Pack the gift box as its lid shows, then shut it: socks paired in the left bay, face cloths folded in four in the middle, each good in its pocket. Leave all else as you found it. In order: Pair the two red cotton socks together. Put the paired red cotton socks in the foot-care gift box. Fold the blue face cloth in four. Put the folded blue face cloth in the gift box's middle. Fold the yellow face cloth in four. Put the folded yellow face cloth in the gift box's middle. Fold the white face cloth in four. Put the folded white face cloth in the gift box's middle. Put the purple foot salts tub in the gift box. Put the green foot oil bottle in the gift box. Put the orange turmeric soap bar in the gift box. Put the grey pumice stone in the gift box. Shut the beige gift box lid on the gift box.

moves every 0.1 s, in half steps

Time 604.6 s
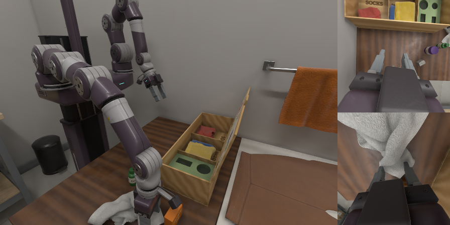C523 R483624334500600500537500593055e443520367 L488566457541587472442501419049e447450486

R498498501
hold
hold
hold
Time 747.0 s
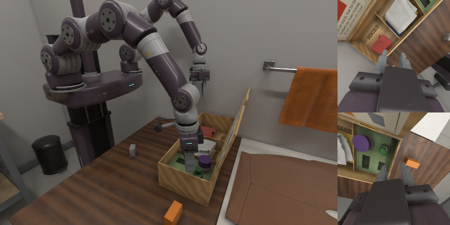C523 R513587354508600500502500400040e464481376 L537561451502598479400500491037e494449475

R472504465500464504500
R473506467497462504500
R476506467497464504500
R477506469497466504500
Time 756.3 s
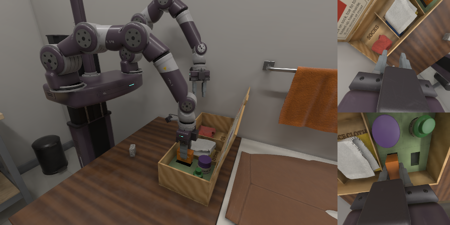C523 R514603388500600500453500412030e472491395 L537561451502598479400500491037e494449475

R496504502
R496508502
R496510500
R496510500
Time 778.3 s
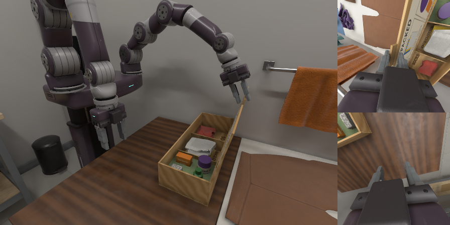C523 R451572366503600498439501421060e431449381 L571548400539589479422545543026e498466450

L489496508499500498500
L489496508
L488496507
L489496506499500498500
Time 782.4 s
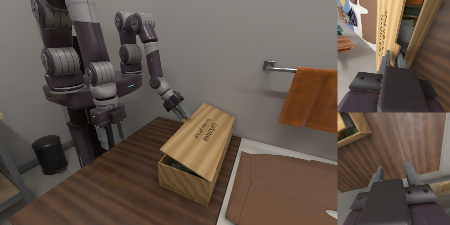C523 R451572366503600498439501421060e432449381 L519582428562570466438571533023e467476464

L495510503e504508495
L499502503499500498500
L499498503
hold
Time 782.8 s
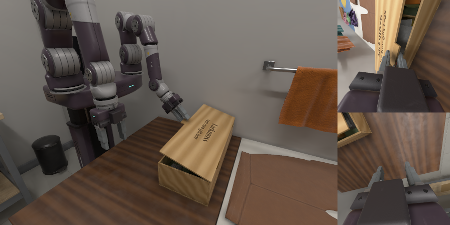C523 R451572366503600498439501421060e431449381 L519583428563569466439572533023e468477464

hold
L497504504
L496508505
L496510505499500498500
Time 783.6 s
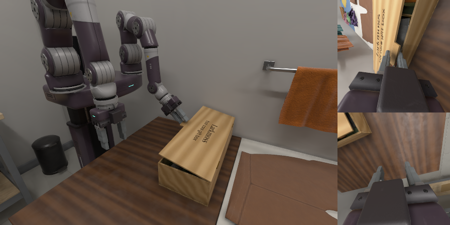C523 R451572366503600498439501421060e432449381 L518587429564569465440573533023e469479462

L495510503
L495508503499500498503
L495508503
L496510505499500498500
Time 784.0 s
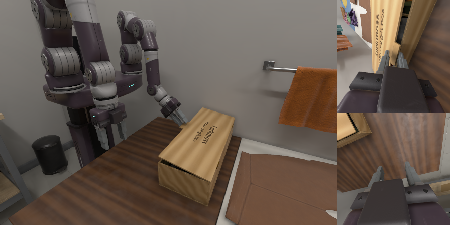C523 R451572366503600498439501421060e432449381 L517589429565568465440573532026e469482461

L496508505e505510493
L495508503e507510492
L495510503497500499500e506510490
L496510502e507512492
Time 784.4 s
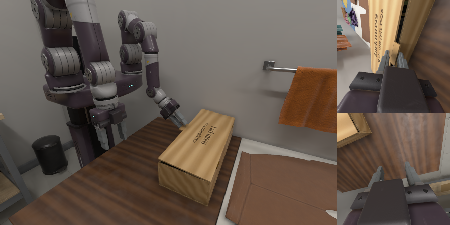C523 R451572366503600498439501421060e432449381 L516592430565567464441574531026e470484459

L497508504499500498500e507510492
L497508504e506512490
L496510502499500498500
L496510502
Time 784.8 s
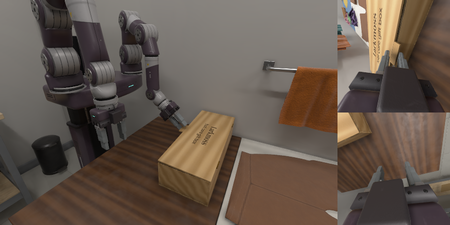C523 R451572366503600498439501421060e432449381 L516594430566566464442575531026e472487457

L496510502499500498500
L496508502499500498500e508512489
L496508502e510512485
L499510503499500498500e510512488
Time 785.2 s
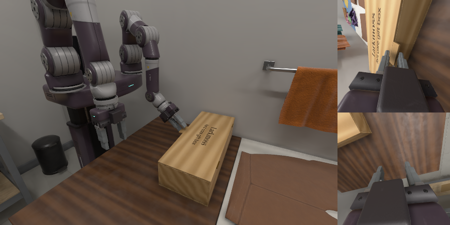C523 R451572366503600498439501421060e432449380 L515596430567565464442576531026e473489455

L499510503e509514491
L499506503
L496506502
L496506502499500498500
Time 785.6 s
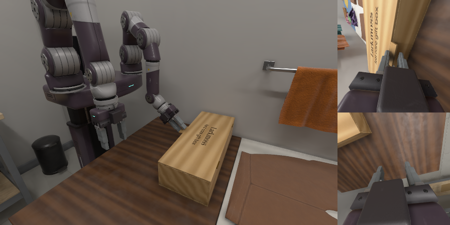C523 R451572366503600498439501421060e432449381 L515598430567565464443576531026e474491454

L498504501
hold
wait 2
L499500503500500500511
L497498504
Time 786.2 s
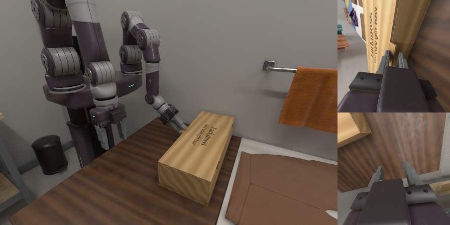C523 R451572366503600498439501421060e432449381 L515598430567564464443577531035e474492454

L496496505500500500508
L489492506501502502500
L482488509503502505505
Re498500501 L476482515505500509500e496468500
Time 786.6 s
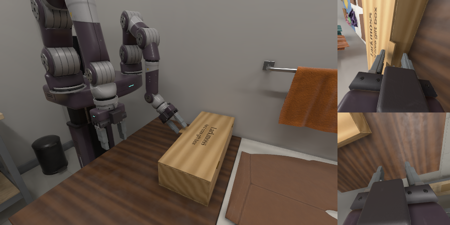C523 R451572366503600498439501421060e432449381 L514597431566566464442575532048e473490454

L473478517507500512505
L471476518508500516500
L473472521508500516505
L477468525509500518500
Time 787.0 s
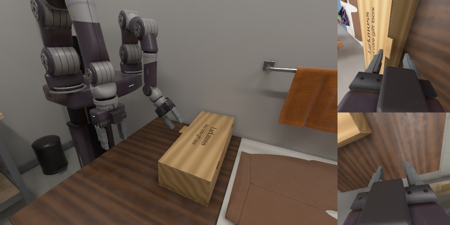C523 R451572366503600498439501421060e432449381 L508592435559574467435567536058e471480456

L481464528510500519505
L483460532510500519500
L485458535513500520504
L488458538513498520500
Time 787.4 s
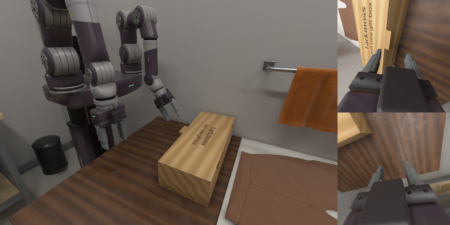C523 R451572366503600498439501421060e432449381 L504585441548584473427554540067e470467463

L491456539511498521503e481446550
L493456538511500521500e478450552
L494460535512500519500
L496474522508500511500
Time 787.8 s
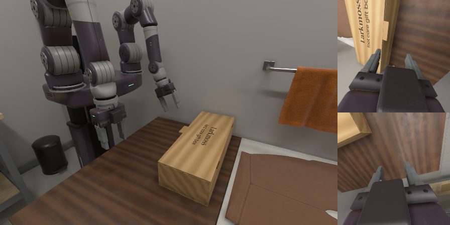C523 R451572366503600498439501421060e432449380 L502576448535592481420540544070e466456472

hold
L501498502
hold
hold
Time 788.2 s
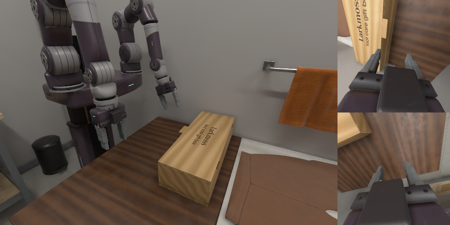C523 R451572366503600498439501421060e432449380 L502575449533593482419538545070e466455473

hold
hold
hold
hold
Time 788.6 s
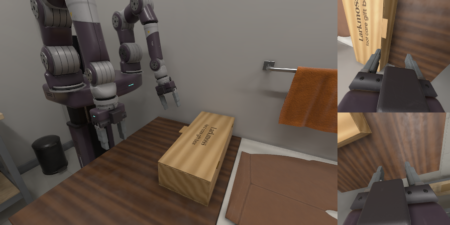C523 R451572366503600498439501421060e432449380 L502575449533593482419538544070e466455473

hold
hold
hold
hold
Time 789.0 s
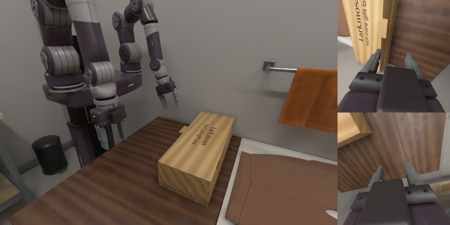C523 R451572366503600498439501421060e432449380 L502575449533593482419538544070e466455473

done
